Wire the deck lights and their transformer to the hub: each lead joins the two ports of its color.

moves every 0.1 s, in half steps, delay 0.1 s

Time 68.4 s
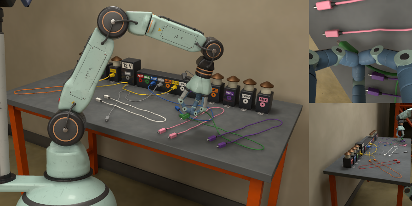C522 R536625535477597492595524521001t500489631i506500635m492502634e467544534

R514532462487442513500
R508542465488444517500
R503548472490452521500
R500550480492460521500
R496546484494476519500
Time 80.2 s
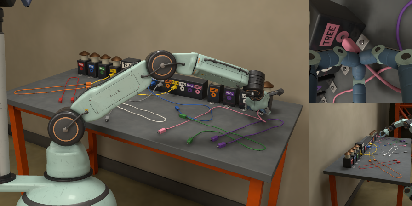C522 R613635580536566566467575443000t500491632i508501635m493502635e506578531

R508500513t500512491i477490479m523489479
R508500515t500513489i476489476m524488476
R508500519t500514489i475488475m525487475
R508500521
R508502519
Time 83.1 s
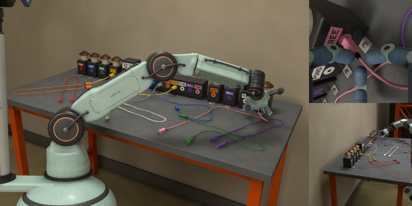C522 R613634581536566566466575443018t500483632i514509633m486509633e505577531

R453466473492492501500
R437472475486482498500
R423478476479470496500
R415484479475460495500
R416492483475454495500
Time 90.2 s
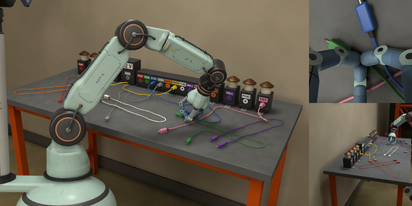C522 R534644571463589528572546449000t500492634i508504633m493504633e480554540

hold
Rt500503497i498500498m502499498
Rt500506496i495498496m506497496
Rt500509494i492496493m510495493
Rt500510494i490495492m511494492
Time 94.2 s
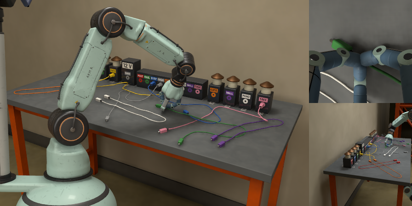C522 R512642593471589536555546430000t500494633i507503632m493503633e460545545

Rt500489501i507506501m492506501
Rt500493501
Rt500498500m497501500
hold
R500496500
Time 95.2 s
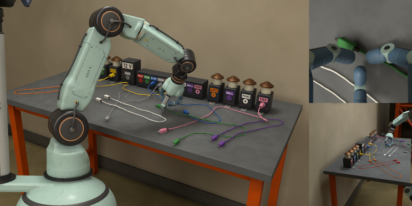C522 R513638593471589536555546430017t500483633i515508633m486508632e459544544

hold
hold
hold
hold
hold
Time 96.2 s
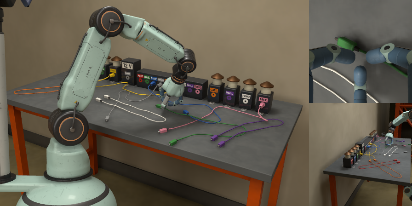C522 R513638593471589536555546430017t500483633i515508633m486508632e459544544

hold
hold
hold
R496500504500492502500
R493502509502482502500
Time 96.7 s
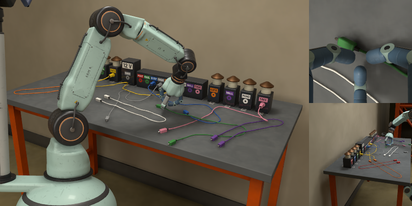C522 R513638593471589536555546431017t500483633i515508633m486508632e460545544

R493504511502474500500
R491504511500472500500
R491504513500478502500
R491508511500482502500
R495518507500490500500
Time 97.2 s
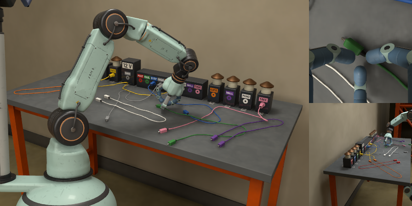C522 R510639596463588530568548445017t500483633i515508633m486508632e463547547

R496524504
R498522502
R498516500
R500512500
Rt500504501i495497499m504498500
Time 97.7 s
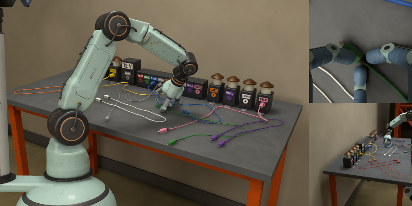C522 R510643596462588529570548447018t500483631i515508633m486508632e464548548

Ri495497500
Rm504498500
Ri496498500m504498500
Ri495497500m504498500
Rt500499501i499500500m501500500
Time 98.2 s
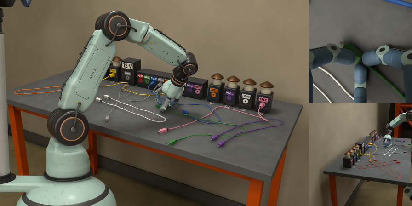C522 R510643596462588529570548447010t500483632i509505634m489506633e464548548

Rt500501499i496498497m504498497
Rt500504498i493496494m507497494
Rt500507497i491495492m510495492
Rm509496493
R498504500
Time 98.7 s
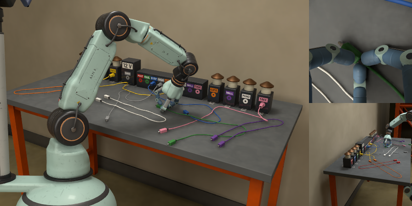C522 R510643596462588529570548447008t500485629i509504632m489505632e464548548

R498496500t500504500
R498488500500500500500
R500482500
R500476500t500502501i491497495m509497495
R500472502i491498495
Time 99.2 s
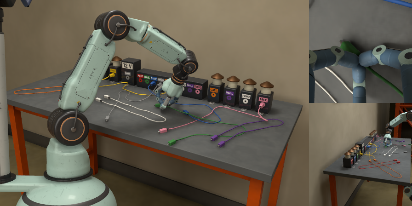C522 R510640596462588529570547447003t500489629i508501631m491503631e463547547

R500470500
R500468500t500502500i490497494m510497495
R500474500
Rt500503499
R502498500i489497493m510496494
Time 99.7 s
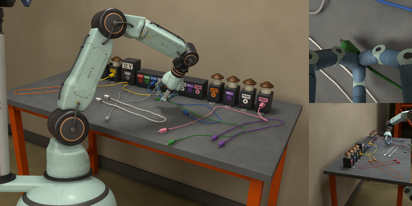C522 R510633596462588529570547447002t500490630i508501632m492502632e461546546

Rm510496493
Rt500503499i488497493
Rm511496493
Rt500504498i488496492m511496492
R495490507504506500500t500509494i482493485m517493486
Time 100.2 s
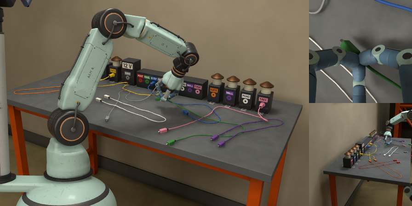C522 R510633596462588529570548447001t500490630i508501633m492502633e461546546

R486478516508514497500t500513491i477490478m522490479
R475478529510526499500
R468482540512534501500m523489479
R465488546515542506500i476489478
R461492549517548510500i476489477m523489478
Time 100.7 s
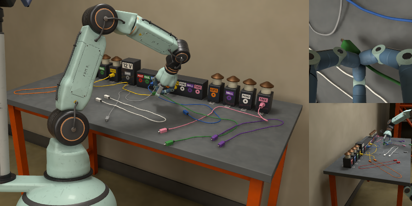C522 R503629605471584546554554436000t500491630i508501634m493502633e451541543

R461498549515552512500t500513491
R463500546514552515500
R465502546514554519500
R467502544512552521500
R467504546511550523500
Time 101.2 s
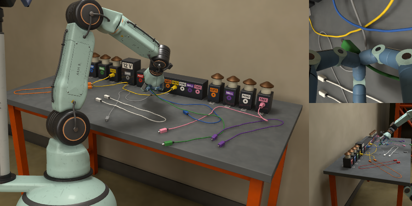C522 R494629618487574566510568427000t500492631i508501634m493502634e440538539

R467506548511550523500
R467508550511548525500
R467508550509546527500
R470512556507546529500
R473514561507546529500
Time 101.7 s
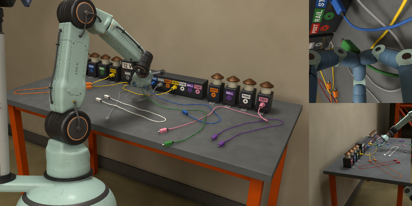C522 R486631632502566575461569439000t500492631i508501634m493502634e435537539

R479518563507540527500
R487518560507534523500
R496516555504524516500
R505514546503512510500
R507508529502504504500
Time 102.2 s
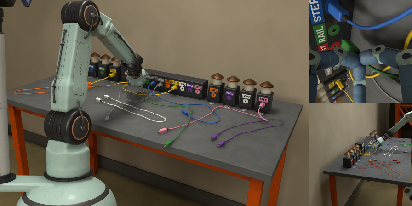C522 R483635647510565576434561456000t500492631i508501634m493502634e438540546

hold
hold
hold
hold
R504498504502502500500
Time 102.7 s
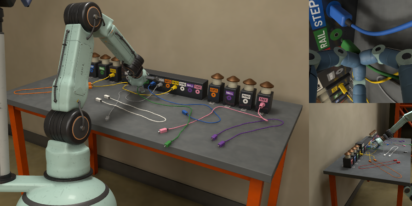C522 R484635649510564576434561457000t500492631i508501634m493502634e439541547

R509496507504504498500
R509498509
R505500511
R505500511
R505500509
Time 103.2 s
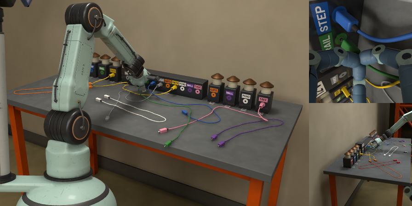C522 R486635651512563577434563459000t500492631i508502634m493502634e439542549

R507500511
R508500515
R508500517
R510500517
R510500519
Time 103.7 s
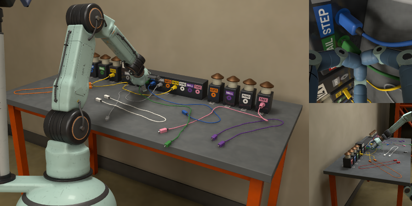C522 R486635653512563577434563459000t500493630i508503634m493504634e440542550

R510500521i475487476m523486477
R508502515
R508502513
R503502508
R500502502
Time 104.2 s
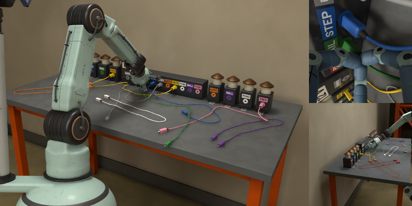C522 R487635653512563577434563459000t500493630i508503634m493504634e440543550

R498502500
R498502498
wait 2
Rt500513490m523488477
Rt500508493i481492482m517491483
R500500498t500499499i495500493m504499493
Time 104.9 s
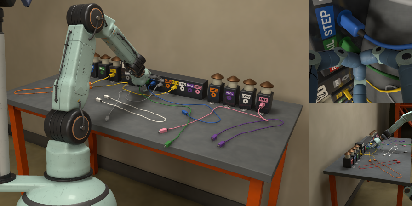C522 R487635653512563577434563459000t500492631i508502634m493503634e440542550

Rt500492502i505506498m494505498
Rt500491502i507507499m492506499
Rt500493502i508508500m492507501
R500498500t500498501m496503501
Ri501501500
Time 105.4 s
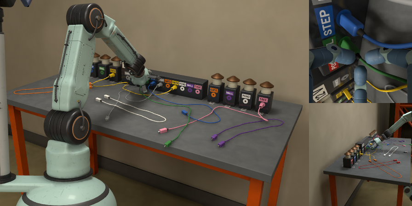C522 R487635653512563577434563459018t500483633i515509632m485509632e440542550

Rm500499500
hold
Ri499499500
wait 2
R487484487500498500500
R473470475502494498500
R454468471500484496500
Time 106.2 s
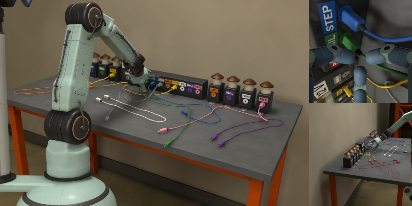C522 R484631650511562578435564458017t500484633i514508632m485508632e438540546

R441476478495470494500
R430482488489460493500
R427488496485454492500
R430492502483450488500
R436496503480450486500
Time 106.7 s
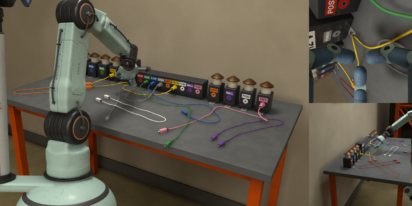C522 R465627647489570571460562433017t500484633i514508632m485508632e434538541

R438498505478450486500
R440498507478450482500
R443498510475452479500
R443498510475454477500
R443500512475456473500
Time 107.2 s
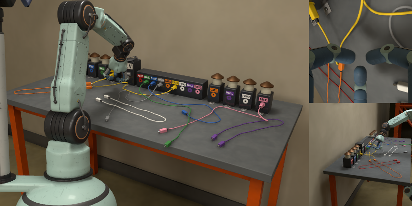C522 R449627648477586546506548413017t500484633i514508632m485508632e434540546

R441500513476458468500
R441502515478460466500
R439502515478462464500
R437502515479464460500
R435504513483466456500
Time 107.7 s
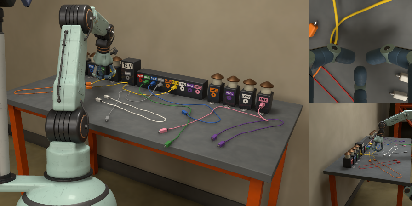C522 R433627651496598520550520416017t500484633i514508632m485508632e430544555

R429506514485468453500
R427508516489470455500
R431512516493474458500
R437514513494478462500
R449520510495484472500
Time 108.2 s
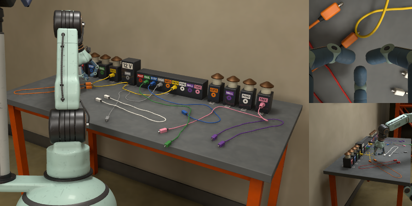C522 R416630654531594514572487431017t500484633i514508632m485508632e418551565

R462524506496488482500
R480516502
R494506501500498498500
hold
hold
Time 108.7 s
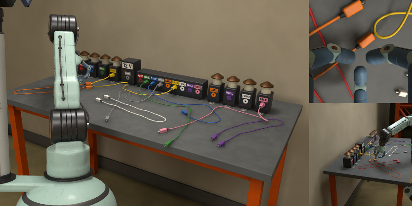C522 R411633655538591514574480436017t500484633i514508632m485508632e415554568

R510514501500498500500
R519528504500494500500
R517534504500494500500
R512534503
R508532501502498500500
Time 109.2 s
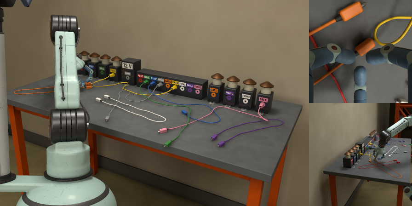C522 R414640656537591516576479438017t500484633i514508632m485508632e416555569

R504528502
R500522500
R500518500i500500501
R500516500498500500500t500505500i498498502m504498500
hold
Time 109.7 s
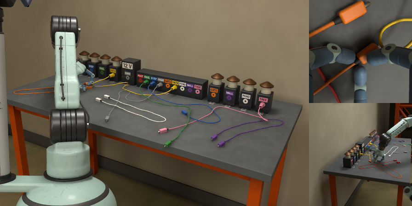C522 R415643656538591517576480438016t500485633i515509630m486508632e416555569

Rt500505500i498499503m504498500
Rt500500499m504498500
Rt500500499m504498500
Rm501500500
Rt500502499i500500501m502499498
Rt500505497i497498499m506497495
Rt500507495i494496497m509495493
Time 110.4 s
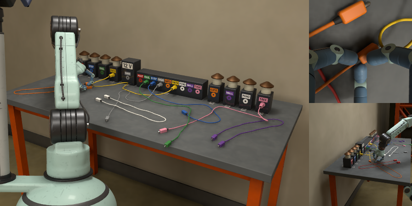C522 R415643656538591517576480439012t500487633i515509630m490506633e416556569

Rt500507496i493495498
R500510500
R500502500
R502494500i497498501
R502488500t500506496i498499501m508494494
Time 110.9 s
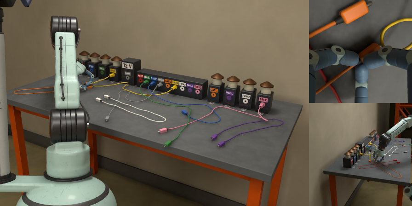C522 R414643656537591516576480439004t500490631i510506627m493506632e416555569

R500480500t500504498i501501502m505495496
R498474500i501501502
R500470500
R500468500t500503499m504495497
R500470500i501500501
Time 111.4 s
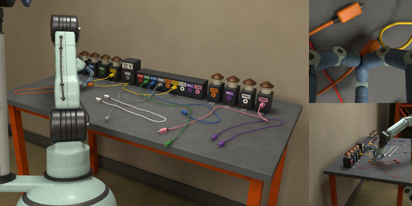C522 R415637656537591516576480439003t500491631i510506629m494506632e416554568

R500480500t500502499m503496498
Ri501500501
hold
hold
R517490492498500502500t500505498i497499499m506494496
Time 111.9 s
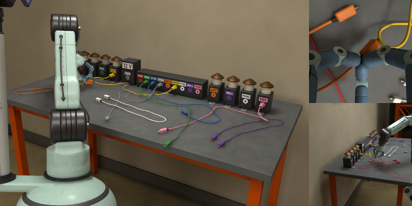C522 R415634656537591516576480439004t500491632i511506630m494506632e416553567

R536482484496498504500t500507496i494497497m509493493
R558480475495496507500m509492492
R571486470493496507500t500508495i495497497m510492491
R585488464491496509500
R588490462489494511500m510491491
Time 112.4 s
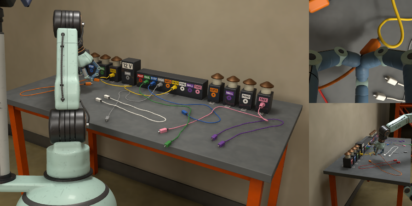C522 R428630650532594513579481442001t500492632i508504629m494506633e424547560

R592492461491490511500t500508495
R592494461493490513500
R592496459496490515500
R588496460497488512500
R586498462499488512500
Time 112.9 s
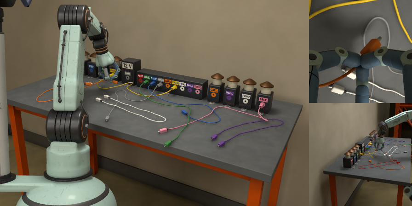C522 R452629640519598509586488450001t500493632i508504629m494507633e431542551

R586498462503488512500
R586498462505488509500
R584500462507488507500
R584500462509488507500
R584500462513488505500
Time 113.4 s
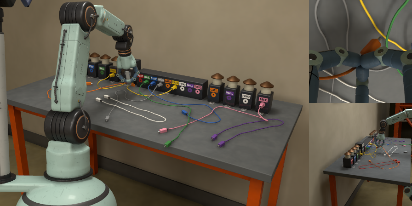C522 R475628630508598515592499460001t500493632i508504629m494507633e436540546

R582502463514488502500
R582504463514488498500
R580504463514490496500
R580502463513490494500
R584504462515490492500
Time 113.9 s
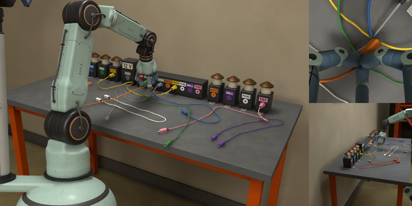C522 R497629621505596529595504470001t500493632i508504629m494507633e440539543

R585504464515490490500
R585504464515490486500
R585506464514490484500
R587508464512492483500
R587508466510494483500
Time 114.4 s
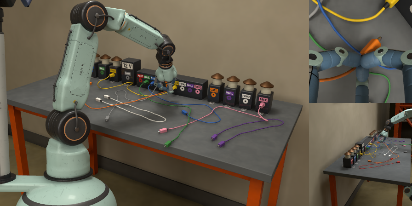C522 R520630612511590543598498479001t500493632i508504629m494507633e447540543

R589510468510494481500t500509494i494497496m512490490
R593510469508494479500t500508495i495498497m511491491
R593510471506496479500
R594512475506496479500
R587514484504496481500t500510493i493496495m513489488
